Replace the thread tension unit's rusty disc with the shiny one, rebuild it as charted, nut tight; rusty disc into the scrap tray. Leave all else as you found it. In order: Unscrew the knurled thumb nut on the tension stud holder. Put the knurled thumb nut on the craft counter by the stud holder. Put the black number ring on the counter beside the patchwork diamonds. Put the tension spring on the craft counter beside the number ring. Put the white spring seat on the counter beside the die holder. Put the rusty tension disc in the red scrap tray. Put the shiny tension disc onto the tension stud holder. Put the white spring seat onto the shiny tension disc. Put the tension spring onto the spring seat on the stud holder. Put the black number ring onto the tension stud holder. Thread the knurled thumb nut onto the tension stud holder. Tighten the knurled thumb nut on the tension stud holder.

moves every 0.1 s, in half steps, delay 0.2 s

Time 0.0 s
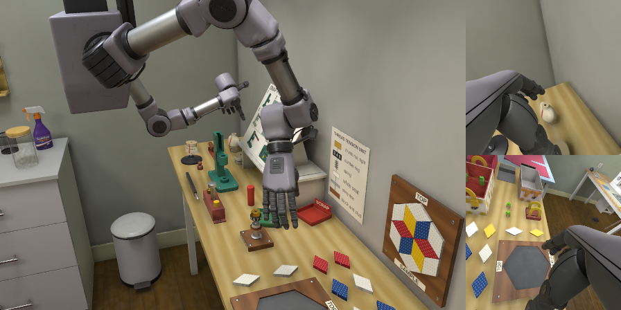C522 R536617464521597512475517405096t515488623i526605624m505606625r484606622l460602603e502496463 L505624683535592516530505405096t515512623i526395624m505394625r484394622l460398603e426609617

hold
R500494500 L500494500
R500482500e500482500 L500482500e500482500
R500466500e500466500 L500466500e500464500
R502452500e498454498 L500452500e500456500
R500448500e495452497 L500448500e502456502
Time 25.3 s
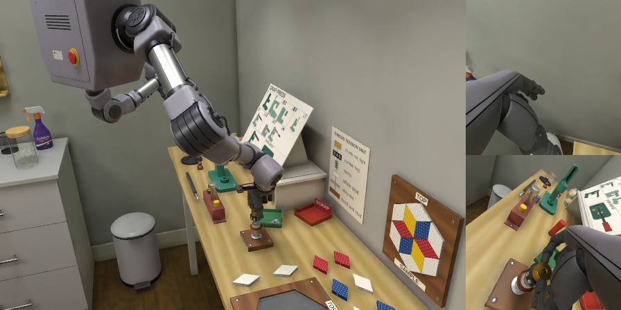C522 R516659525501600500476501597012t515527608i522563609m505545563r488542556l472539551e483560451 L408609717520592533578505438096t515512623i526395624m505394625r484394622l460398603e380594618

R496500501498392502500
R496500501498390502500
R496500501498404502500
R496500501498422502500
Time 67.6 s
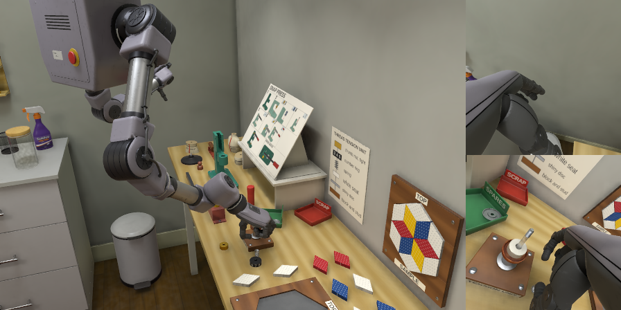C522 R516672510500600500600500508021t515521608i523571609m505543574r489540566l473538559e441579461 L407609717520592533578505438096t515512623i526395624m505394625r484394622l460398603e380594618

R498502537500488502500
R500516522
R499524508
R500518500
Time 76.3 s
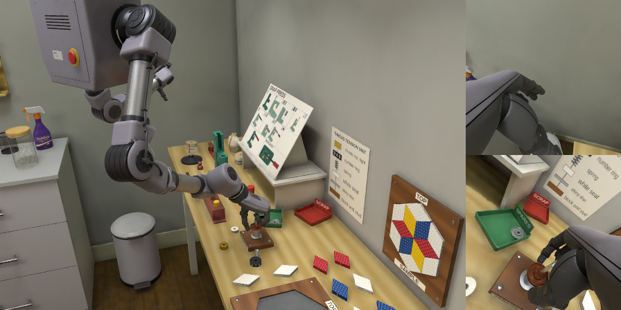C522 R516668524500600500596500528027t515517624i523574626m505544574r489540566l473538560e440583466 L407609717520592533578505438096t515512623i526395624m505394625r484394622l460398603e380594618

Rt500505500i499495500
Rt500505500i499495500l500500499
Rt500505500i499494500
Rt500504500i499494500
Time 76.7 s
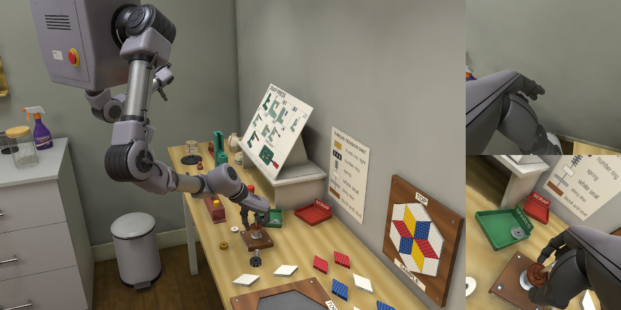C522 R516668524500600500596500528023t515520624i523572626m505544574r489540566l473538560e440583466 L407609717520592533578505438096t515512623i526395624m505394625r484394622l460398603e380594618

Rt500502499i500497499
Rt501506499i500494498m500500499r500500498l500500499
Rt501511498i499490497m500500497r500500497l500500497
R500498500t501512498i499489497r500500497
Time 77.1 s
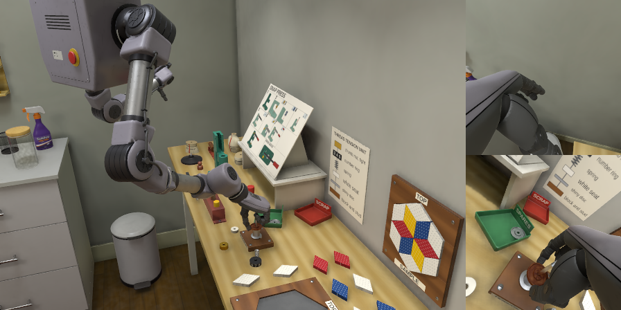C522 R516668524500600500596500528020t515521624i523570626m505544574r489540566l473538559e440583466 L407609717520592533578505438096t515512623i526395624m505394625r484394622l460398603e380594618

R500486500i499488497m500500497r500500497l500500498
R500470500m500500497r500500497l500500498
R500460500m500500497r500500497l500500498
R500456500t502512498m500500497r500500497l500500498
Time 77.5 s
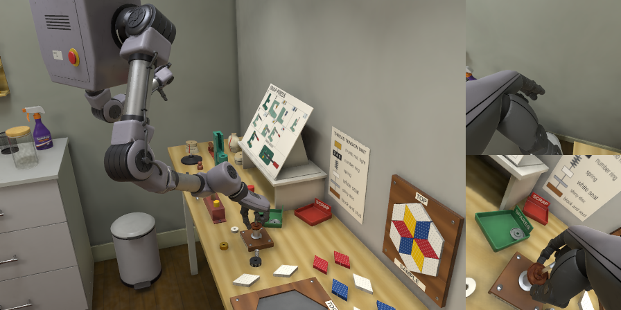C522 R516666524500600500596500528019t514522624i522569625m505544571r489540562l473538556e440583466 L407609717520592533578505438096t515512623i526395624m505394625r484394622l460398603e380594618

R500454500
R500454500m500500497r500501497l500501498
R500454500
R504458501m500500497l500501498
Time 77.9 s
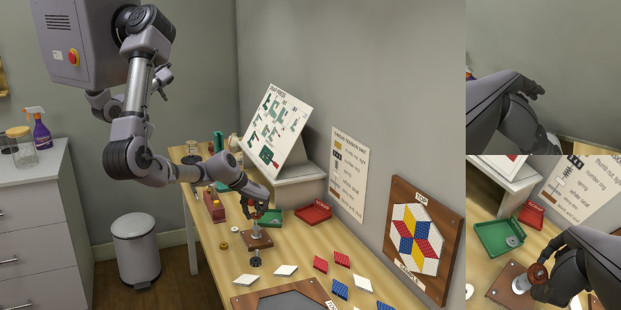C522 R516657524500600500596500528019t514523624i522569625m505544567r489540559l473538554e441579461 L407609717520592533578505438096t515512623i526395624m505394625r484394622l460398603e380594618

R518472511500498500500r500501499
R537486524500492500500
R558502539500482500500t503512497m500501499r500501499l500501499
R571516546500472500500
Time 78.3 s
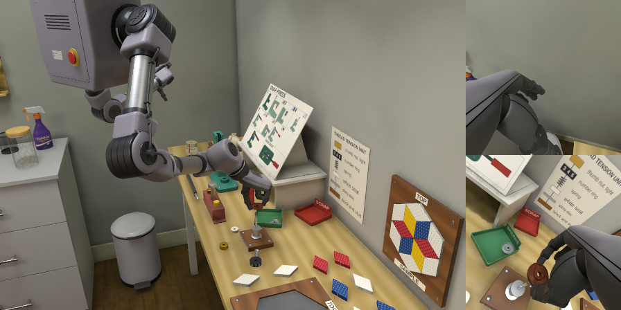C522 R517650524500600500596500528019t514523624i522569625m505544564r488541557l473539552e445576457 L407609717520592533578505438096t515512623i526395624m505394625r484394622l460398603e380594618

R576522550500462498500
R576524550500456498500
R571528546500450500500
R571530546500448500500
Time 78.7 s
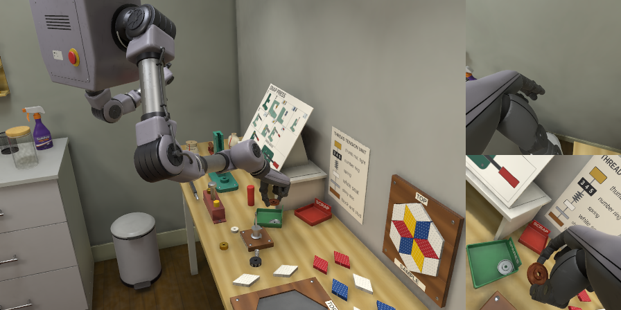C522 R531652534500600500588500547019t515523624i522569625m505545563r488542556l472540551e458581462 L407609717520592533578505438096t515512623i526395624m505394625r484394622l460398603e380594618

R567530545500448500500
R567532545500448500500
R567534545500450500500
R569538547500452500500
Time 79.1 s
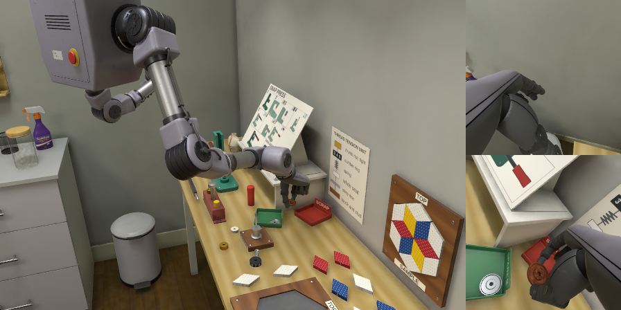C522 R548660545500600500561500579019t515523624i522569625m505545563r488542556l472540551e474585473 L407609717520592533578505438096t515512623i526395624m505394625r484394622l460398603e380594618

R567540545502462500500
R560542542502470500500
R542538531500482500500
R525530518
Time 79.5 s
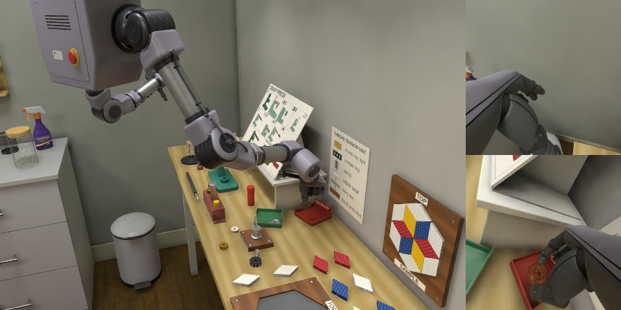C522 R563668555499600500534500594019t515523624i522569625m505545563r488542556l472540551e490588492 L407609717520592533578505438096t515512623i526395624m505394625r484394622l460398603e380594618

R509520505
hold
hold
hold
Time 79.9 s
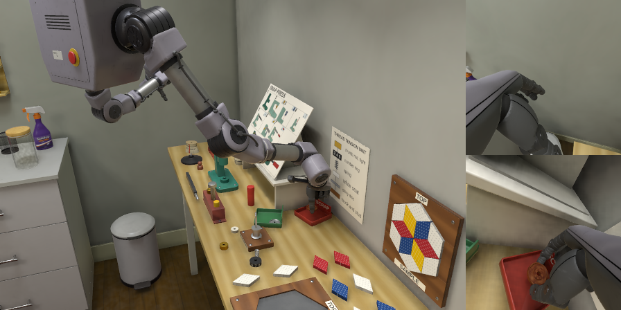C522 R567674558499600500529500596019t515523624i522569625m505545563r488542556l472540551e497587507 L407609717520592533578505438096t515512623i526395624m505394625r484394622l460398603e380594618

R502514500
R502526498
R502528500
R502522500
hold
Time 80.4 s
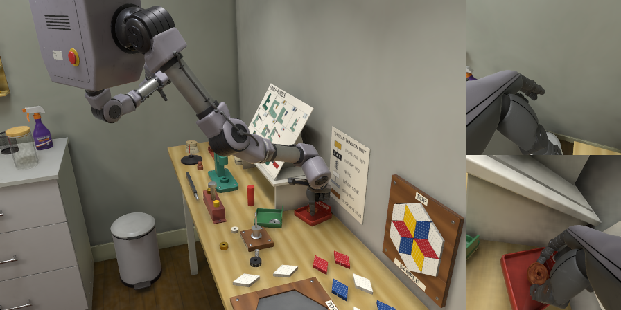C522 R568676558499600500529500596019t515523624i522569625m505545563r488542556l472540551e498587510 L407609717520592533578505438096t515512623i526395624m505394625r484394622l460398603e380594618

hold
R500500500
hold
R500500500
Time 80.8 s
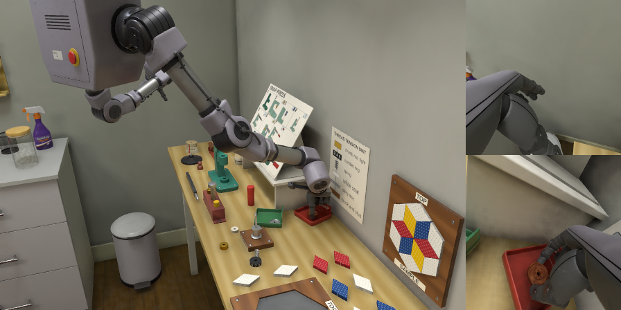C522 R568679558500600500529500596019t515523624i522569625m505545563r488542556l472540551e500586513 L407609717520592533578505438096t515512623i526395624m505394625r484394622l460398603e380594618

hold
R500502500
R500502500
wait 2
R500502500
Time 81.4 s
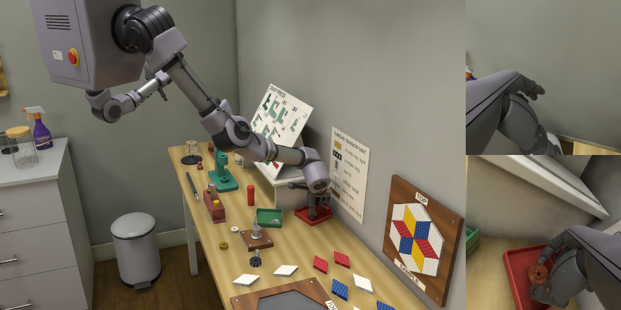C522 R568680558500600500529500596019t515523624i522569625m505545563r488542556l472540551e500586513 L407609717520592533578505438096t515512623i526395624m505394625r484394622l460398603e380594618

hold
R500502500
hold
hold
Rt501506499i500494499
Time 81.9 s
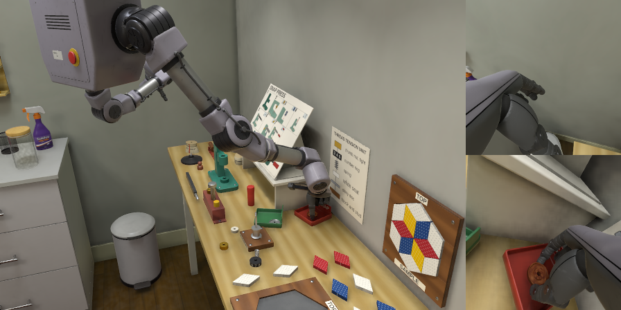C522 R568680558500600500529500596019t515523624i522569625m505545563r488542556l472540551e500586514 L407609717520592533578505438096t515512623i526395624m505394625r484394622l460398603e380594618

Rt500500501i500499500
Rt500499500i500501500
hold
Rt500499500i500501500
Rt500499500i500501500
Rt500495500i500506500m500500501
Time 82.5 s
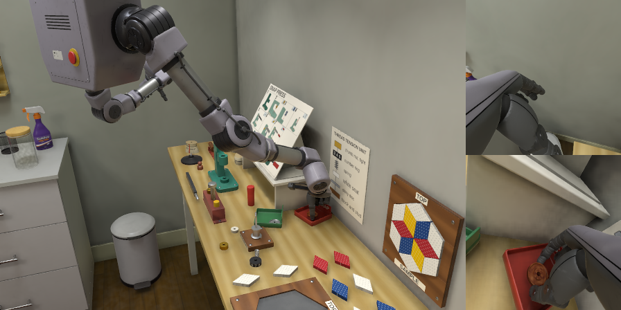C522 R568680558500600500529500596022t515521624i523570626m505545563r488542556l472540551e500586514 L407609717520592533578505438096t515512623i526395624m505394625r484394622l460398603e380594618

Rt501495500i501507500m500499505r500499505l500499504
Rt501494500i501507500m500498507l501498505
Ri501505500m500499507r500500506l500498506
R500492500m500500506r500499505l500499505
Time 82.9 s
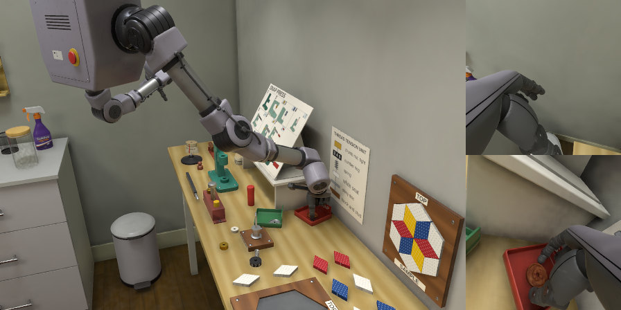C522 R568680558500600500529500596027t515517624i523575625m505544565r488542557l472539552e500586514 L407609717520592533578505438096t515512623i526395624m505394625r484394622l460398603e380594618

R500478500r500499505
R496464499500502500500t500502500l500500502
R487454496500508500500t500507500i500494500r500500501l500501500
R472454493502526500500t500502500i500499500m500500501l500500501
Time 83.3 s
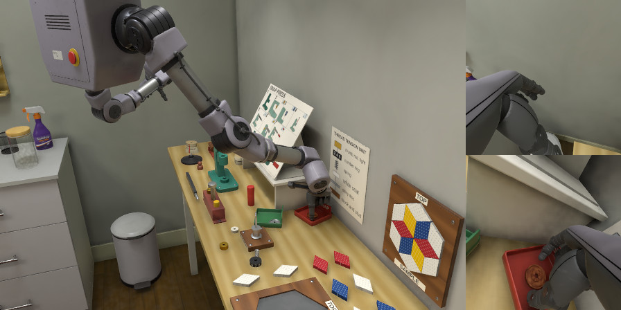C522 R568678558500600500529500596032t515514624i523579625m505543573r489540565l473538559e499586511 L407609717520592533578505438096t515512623i526395624m505394625r484394622l460398603e380594618

R459460489506548501500t500501500i500499500
R451468488508562501500t500498500
R452472490508570501500i500499500
R454476492510576500500
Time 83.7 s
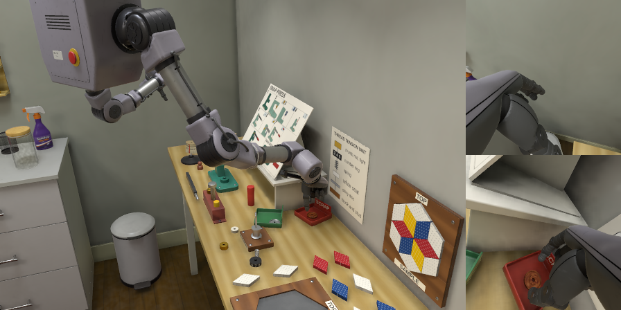C522 R563668556499600501547499588028t515517624i523577625m505543574r489540566l473538560e488590496 L407609717520592533578505438096t515512623i526395624m505394625r484394622l460398603e380594618

R456482492510580500500
R458488491510580500500
R458490491508580501500
R458492491508580501500
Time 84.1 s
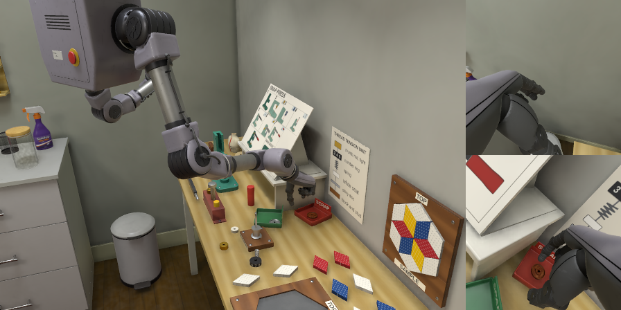C522 R554663554501600507582495557029t515516624i523576625m505543574r489540566l473538560e470594489 L407609717520592533578505438096t515512623i526395624m505394625r484394622l460398603e380594618

R456496492508580501500
R454500492508580501500
R452504492506580501500
R454512494506578501500
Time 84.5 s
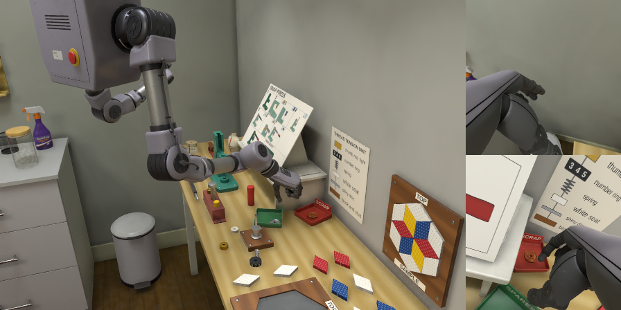C522 R545661552506599512600494502029t515516624i523576625m505543574r489540566l473538560e456598494 L407609717520592533578505438096t515512623i526395624m505394625r484394622l460398603e380594618

R452522494506578501500
R457534496506572501500
R463548496507564503500
R475552498504550501500
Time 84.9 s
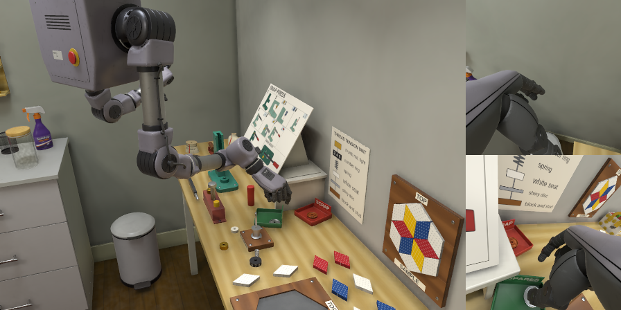C522 R534663550514598513580496441029t515516624i523576625m505543574r489540566l473538560e447600506 L407609717520592533578505438096t515512623i526395624m505394625r484394622l460398603e380594618

R488544500502528502500
R494530499500512502500
hold
R500502500
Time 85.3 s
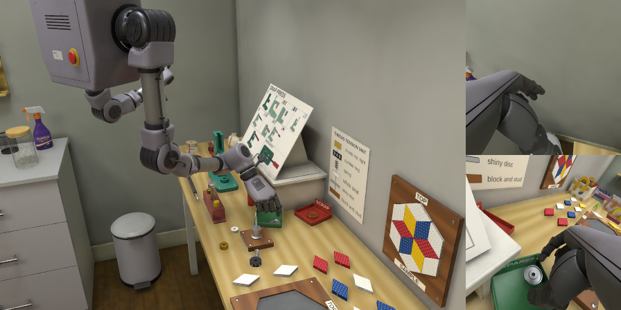C522 R529672550517598511555499417029t515516624i523576625m505543574r489540566l473538560e448601515 L407609717520592533578505438096t515512623i526395624m505394625r484394622l460398603e380594618

R500500500500500500500
hold
hold
R504510499
R508520499
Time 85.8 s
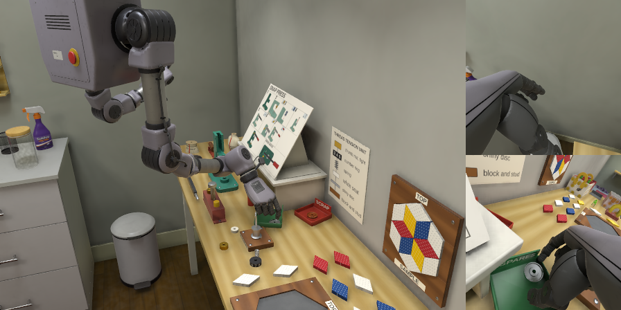C522 R529674550517598510553500415029t515516624i523576625m505543574r489540566l473538560e448601516 L407609717520592533578505438096t515512623i526395624m505394625r484394622l460398603e380594618

R509522496
R506522497
R502514500
hold
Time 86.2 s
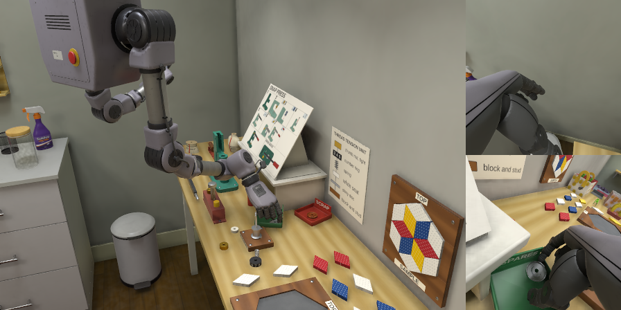C522 R530678549517598510553500415029t515516624i523576625m505543574r489540566l473538560e450601517 L407609717520592533578505438096t515512623i526395624m505394625r484394622l460398603e380594618

hold
R496502503
R493502507
R492502510
R490500512
